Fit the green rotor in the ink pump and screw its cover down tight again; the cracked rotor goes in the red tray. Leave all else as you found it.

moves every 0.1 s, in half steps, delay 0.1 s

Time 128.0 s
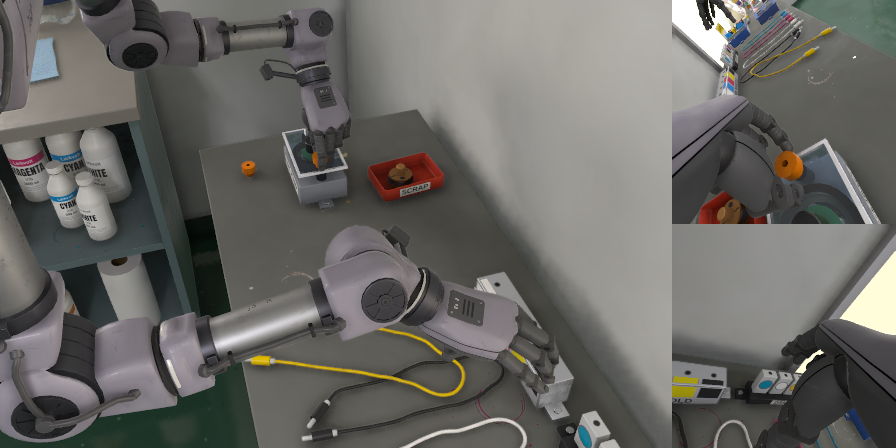C541 R542661377529596506593473476096t515488623i526605624m505606625r484606622l460602603e431619341 L484683512499600501456499590022t514479624i523428625m505456565r488458558l473461553e414609494

L498500500500392498500m500500506r500500504l500500503
L498500500500392498500m500500505r500500503l500500502
L498498500500394496500
L498498500502392496500
L498498498502390498500
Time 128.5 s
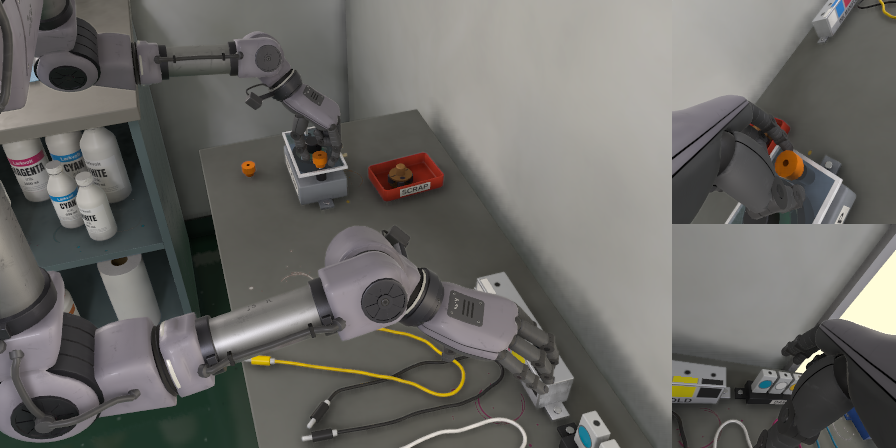C541 R542661377529596506593473476096t515488623i526605624m505606625r484606622l460602603e431619341 L484682513499600499403499523022t515479624i523428625m505456573r489460565l473462559e391613484

L500498496502394498500
L500498498502394500500
L500500498502394500500
L502498498504394500500
L500498496504392502500
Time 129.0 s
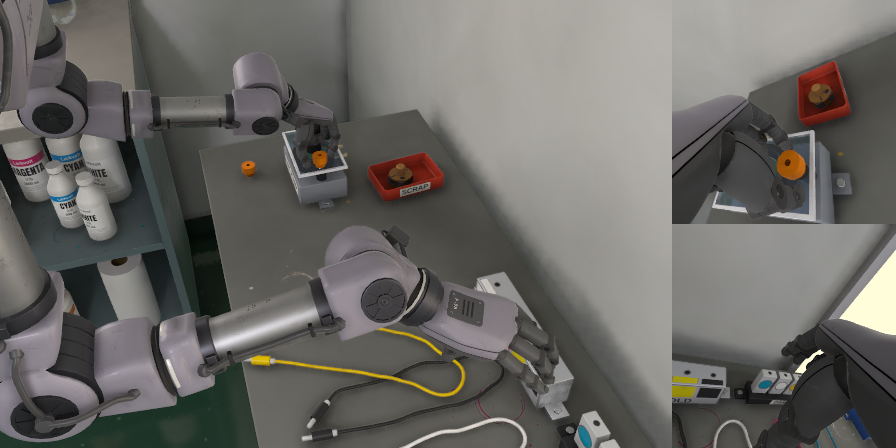C541 R542661377529595506593473476096t515488623i526605624m505606625r484606622l460602603e431619342 L483682512500600498434499425022t515479624i523428625m505456574r489460566l473462559e394618461

L502498496502392502500
L502498496502394502500
L502498498502392502500
L502498496502392502500
L504498496500392502500
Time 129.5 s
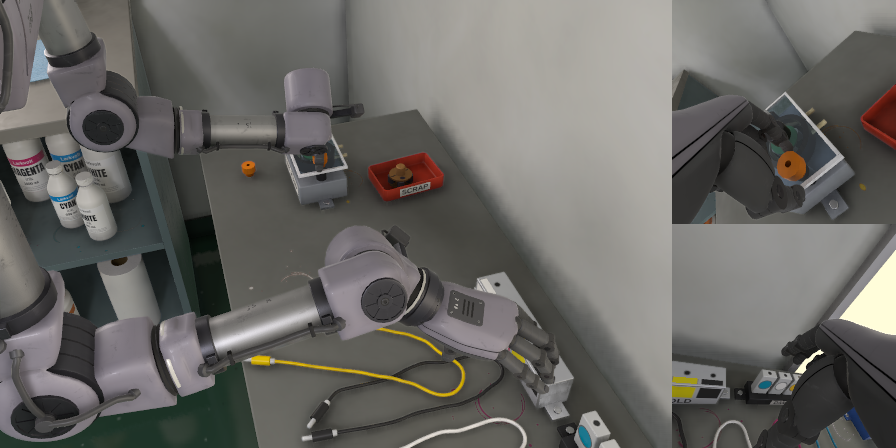C541 R542661377529595506593473476096t515488623i526605624m505606625r484606622l460602603e431619342 L483682512501600499526499403022t515479624i523428625m505456574r489460566l473462559e416618454

L504498496500392502500
L504496500500398502500
L504496500500416502500
L502496500498438504500
L500498498498466502500
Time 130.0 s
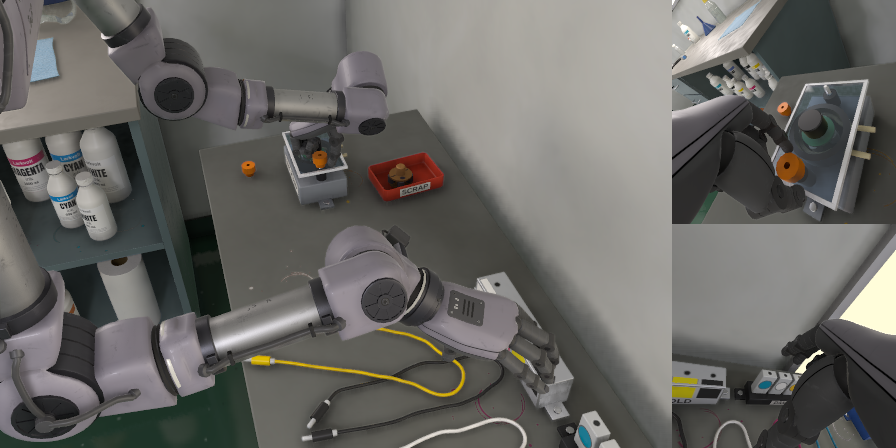C541 R542661377529595506593473476096t515488623i526605624m505606625r484606622l460602603e431619342 L484682511501600501593499462022t515479624i523428625m505456574r489460566l473462559e438611464

hold
hold
hold
Lt500498500i500501500
Lt500495500i500504500
L500500500500502500500i500504500
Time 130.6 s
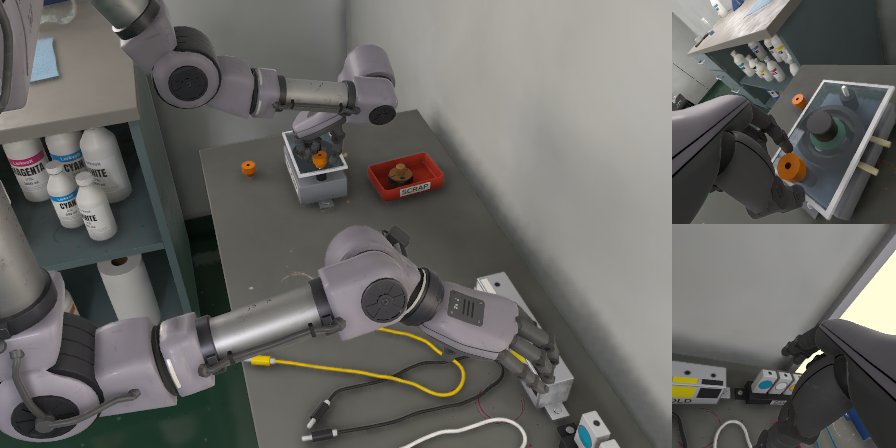C541 R542661377529595506593473476096t515488623i526605624m505606625r484606622l460602603e431619341 L484682511500600500597500477022t515479624i523428625m505456574r489460566l473462559e442609466

Lt500496500i500504500
L500500500500506500500t500496500i500504500
L500500500500512500500t500496499i499504499
L498500500500528500500t501489497i499511497m500500498r500500498l500500498
L498500500500548500500t502482495i499518494m500500497r500500497
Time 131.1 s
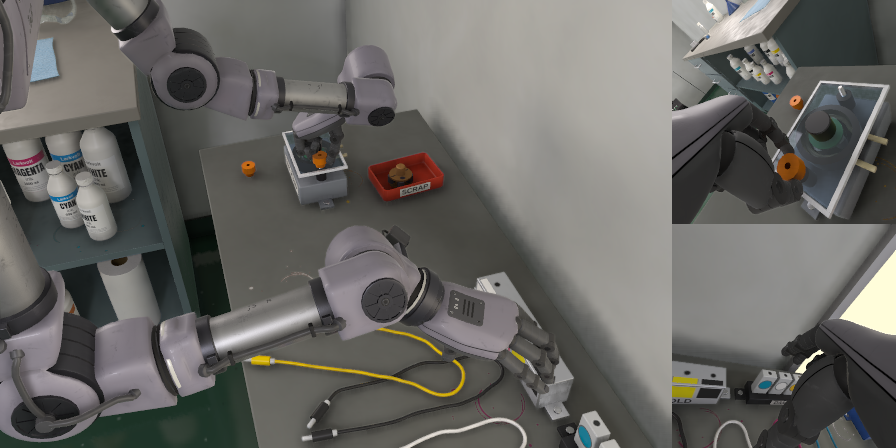C541 R542661377529595506593473476096t515488623i526605624m505606625r484606622l460602603e431619341 L484682511500600500596500472013t515474624i522434625m505456574r489460566l473462559e441610465

L498500500500572500500t502480494i499518493m500500497l500500497
L498500500500594500500t502479494i499519493m500500497r500500497
L498500502500604500500m500500497r500500497l500500498
L498500502502606500500m500500497l500500498
L498500502502608498500t503480494m500500497r500500497l500500498
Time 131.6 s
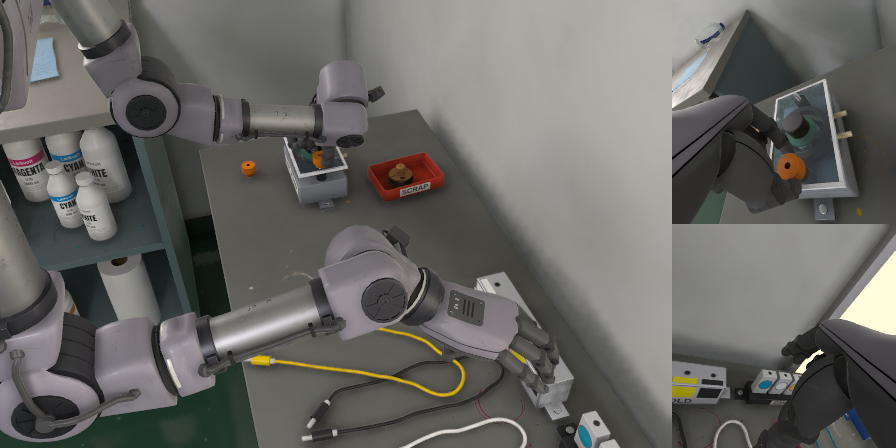C541 R542661377529595506593473476096t515488623i526605624m505606625r484606622l460602603e431619341 L483682511500600499556499417011t514472624i522436625m505456569r489460561l473462556e425616457

L498500502500608498500
L498500504500606498500t504482495i499517494m500500497r500499497l500499498
L498500504500608498500t504483495m500500497l500499498
L498500504500610498500t503483495i499516495
L500500502500610498500t502484495m500499498r500499499l500499499
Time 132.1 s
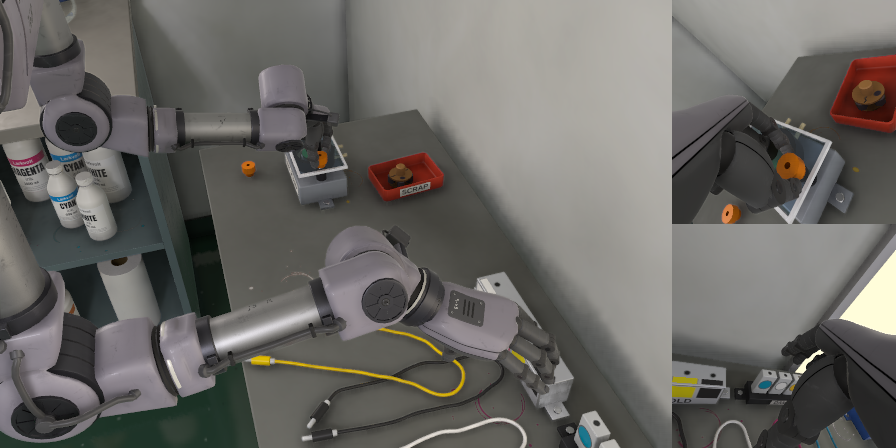C541 R542661377529595506593473476096t515488623i526605624m505606625r484606622l460602603e431619341 L483682512499600500463499407011t515472624i522435625m505456565r488459557l473461553e401619456

L500500502500608498500i499515495l500499499
L502500504498606498500t502486496r500499499
L502500504498606500500i499514495r500499499l500499499
L502500502498606500500
L502500502498606500500
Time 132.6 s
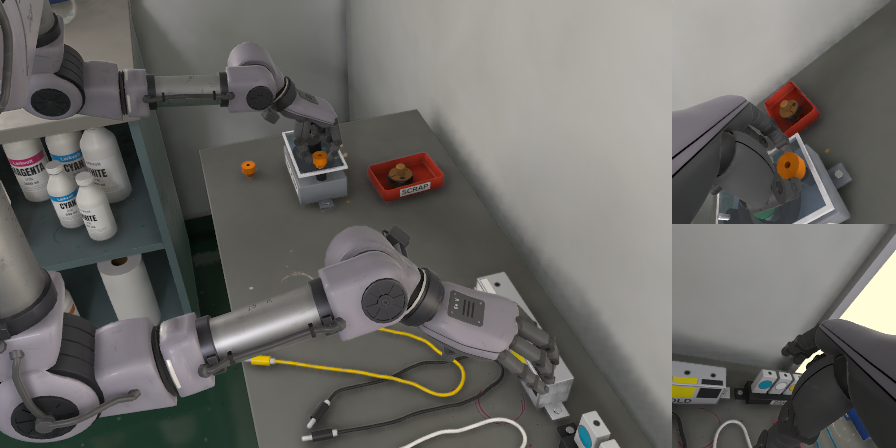C541 R542661377529595506593473476096t515488623i526605624m505606625r484606622l460602603e431619341 L484682513499600501402500480011t515471624i522435625m505455563r488458556l472460551e389615475

L502500502498608500500t502483495i499518494
L502500500498606500500t502482494i498520493
L502498500496608500500t502481494
L502498500496608500500
L502498500498608502500
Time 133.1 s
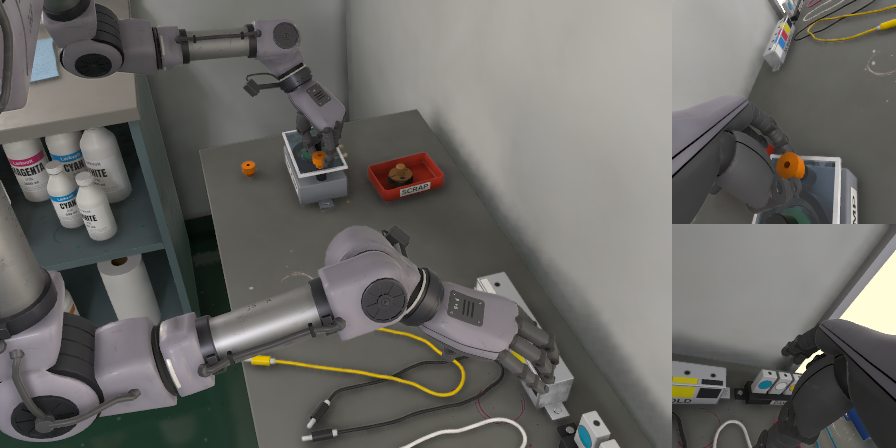C541 R542661377529595506593473476096t515488623i526605624m505606625r484606622l460602603e431619342 L485682512500600501428499569011t514471624i522435625m505455563r488457555l472460551e402610493

L502498498500608502500i498521493
L502498498500606502500
L502498498498584502500
L502498498498562502500t504483495i499519493
L502498498500534502500t503485496i498517494
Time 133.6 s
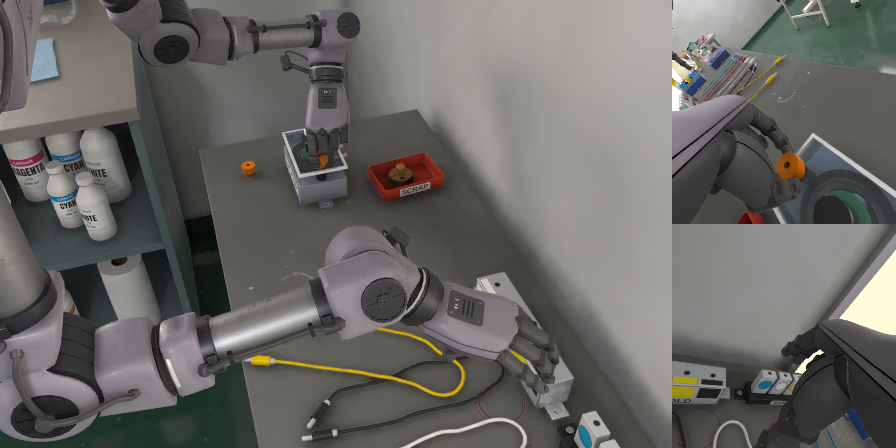C541 R542661377529595506593473476096t515488623i526605624m505606625r484606622l460602603e431619342 L485682512501600500512500599011t514471624i522435625m505455563r488457555l472460551e432605491

Lt503487496i499515495
L500498500500502502500i499514496
Lt502488497i499513496
hold
Lt502490498i499510497
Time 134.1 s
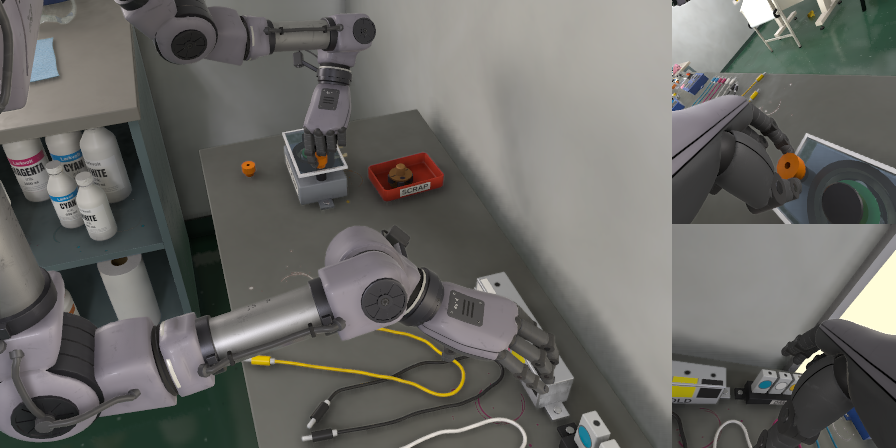C541 R542661377529595506593473476096t515488623i526605624m505606625r484606622l460602603e431619342 L485682512500600499527501596012t515472624i522435625m505455563r488457555l472460551e437604489

Lt501497499i500503499
L500500500500498500500t500500499i500499500
L500500500500496500500t500501500
L500500502500490500500i500499500
L500500502500474500500t500501500
L500500502502452500500t500502500i500497500
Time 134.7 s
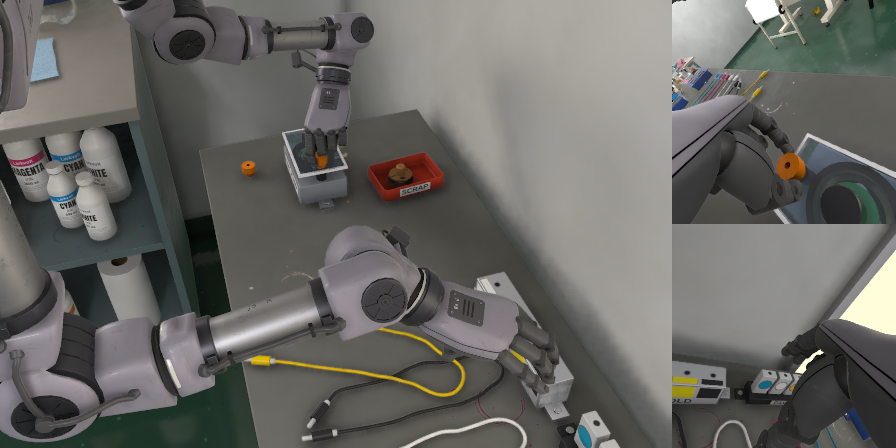C541 R542661377529595506593473476096t515488623i526605624m505606625r484606622l460602603e431619341 L485682512500600499521501598015t515474624i522433626m505455563r488457555l472460551e436604490

L500500502502426500500t500505500i500495500m500501503r500501503l500501502
L500500504500406500500i500495500m500501507r500501505l500501504
L498500504498394498500i500498500m500502507r500501506l500501504
L496500502498392498500m500500506r500501506l500501505
L496500500500392498500m500500505r500501505l500501504
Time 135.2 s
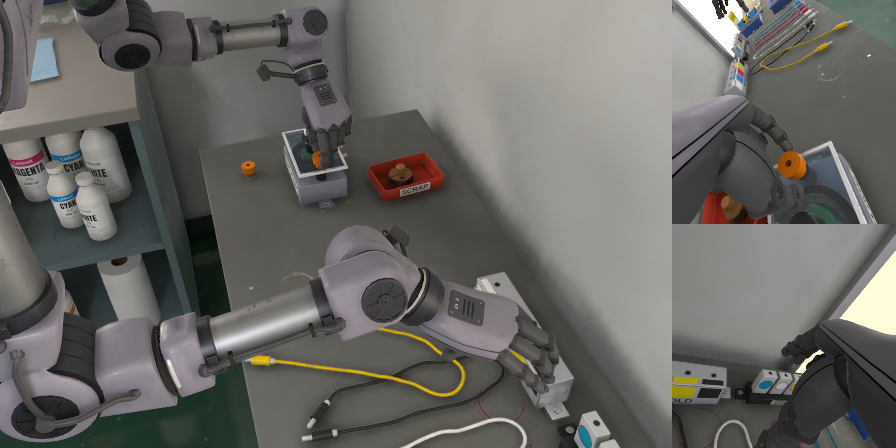C541 R542661377529595506593473476096t515488623i526605624m505606625r484606622l460602603e431619341 L485682513499600500447499585021t514478624i523428626m505457570r488459561l473461555e414609494

L498500500500392498500r500501504l500501504
L498502500500392498500
L498502502502392498500t501501500
L496500500502392498500
L496500498502394498500
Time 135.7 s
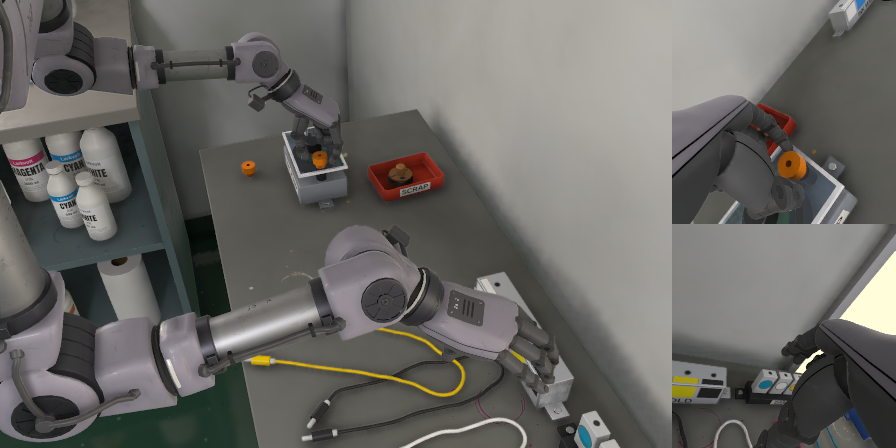C541 R542661377529595506593473476096t515488623i526605624m505606625r484606622l460602603e431619341 L484682513499600499400499503022t515479624i523428626m505457574r489460566l473462559e391613484

L498500498502394498500
L500500496502392500500
L500500496504394500500
L500500496504392500500
L500500496502392502500
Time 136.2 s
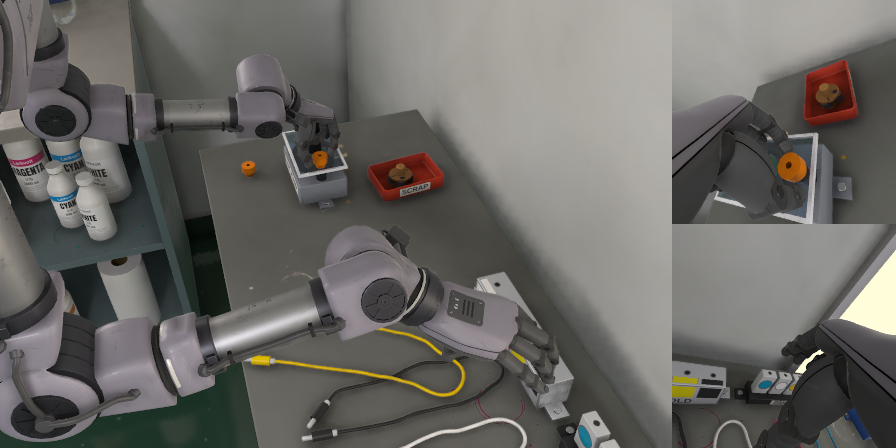C541 R542661377529595506593473476096t515488623i526605624m505606625r484606622l460602603e431619342 L483682512501600499441499419022t515480624i523428626m505457574r489460566l473462559e394618461

L502500498502390502500
L502500498502392502500
L500500496502392502500
L502498496502392504500
L502498496500394504500
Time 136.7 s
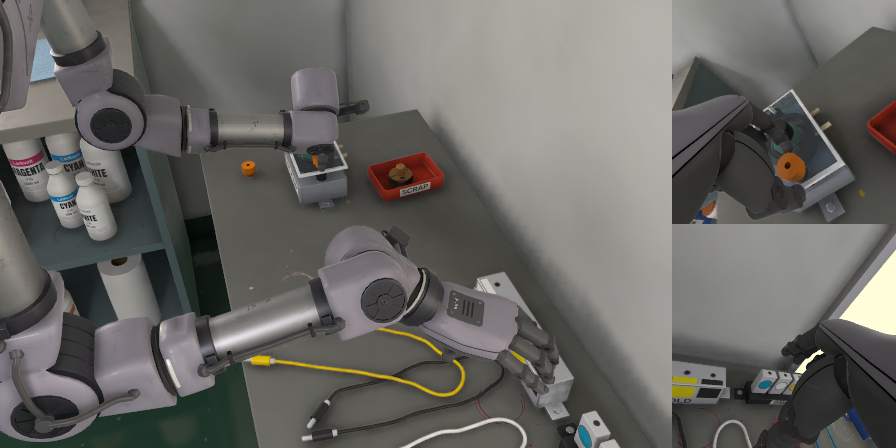C541 R542661377529595506593473476096t515488623i526605624m505606625r484606622l460602603e431619342 L483682512502600500536499407022t515480624i523428626m505457574r489460566l473462559e416618455

L504498496500394502500
L502498498500398502500
L502496498498414504500
L502496500498438504500
L500498498498466502500
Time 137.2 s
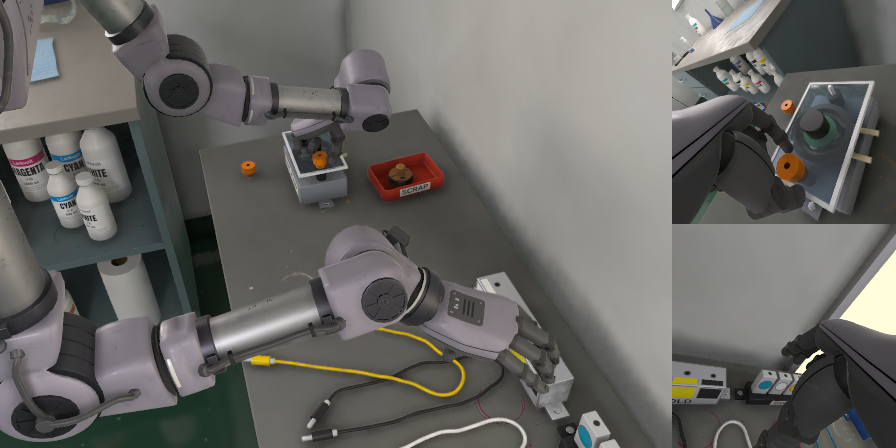C541 R542661377529595506593473476096t515488623i526605624m505606625r484606622l460602603e431619342 L484682511501600500594499467022t515480624i523428626m505457574r489460566l473462559e439611464

hold
hold
hold
Lt500499500i500502500
Lt500496500i500505500
hold
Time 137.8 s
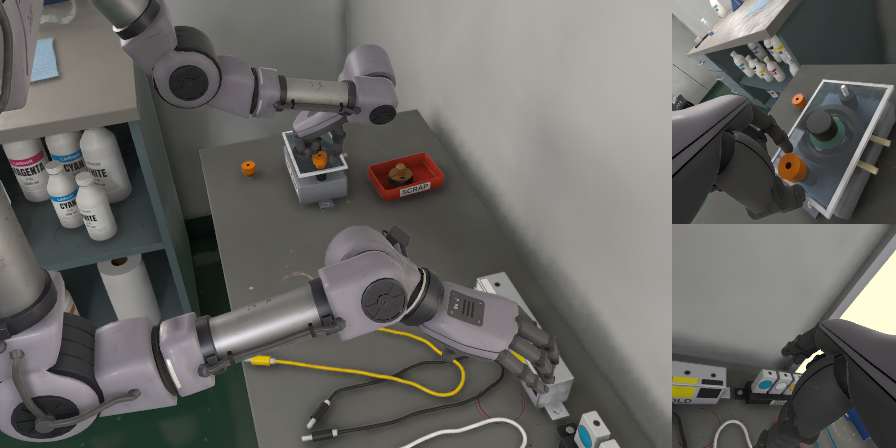C541 R542661377529595506593473476096t515488623i526605624m505606625r484606622l460602603e431619341 L484682511500600500597500476021t515479624i523429626m505457574r489460566l473462559e442609466

L500500502500502500500t500496500i500505500
L500500502500506500500t500497500i500504500
L500500500502512500500t500497500
L500500498500528500500t500497500i500501500
L498502500500548500500t500494499i499508498r500500499
